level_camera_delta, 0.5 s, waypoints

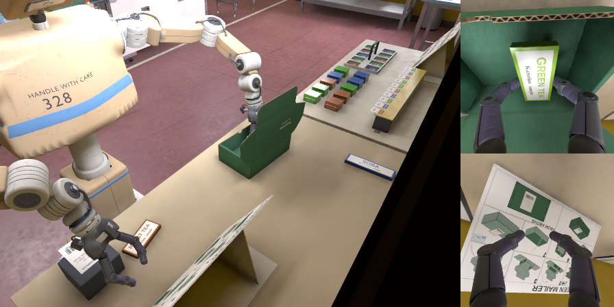R -219 674 394, 55 81 -19, 21 9 97, 42, tips 0 -30 146, 0 29 147. L 128 770 1012, 25 94 -23, 69 0 72, 49, tips 0 32 146, 0 -34 146. Base. Camera 831, 0 64 77, 100 1 0

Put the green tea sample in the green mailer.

R499500500500500500499t500500500i500500500 L500540501500500499485t500481495i500528493 B500500500
